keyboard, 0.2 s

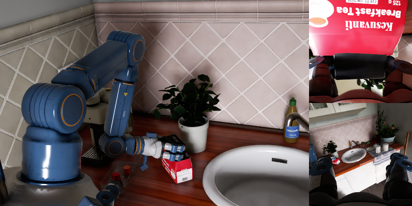R -47 354 431, 71 7 70, 67 25 -70, 115, tips 0 -72 116, 15 70 117, -15 70 117. L 7 641 1154, 87 31 38, -42 7 91, 80, tips 0 51 116, 15 -50 117, -15 -53 117. Camera 740, -3 38 92, 100 8 0

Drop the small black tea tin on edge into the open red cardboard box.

L> x14 thumb 0 13 1 index 0 -11 1 middle 0 -13 0
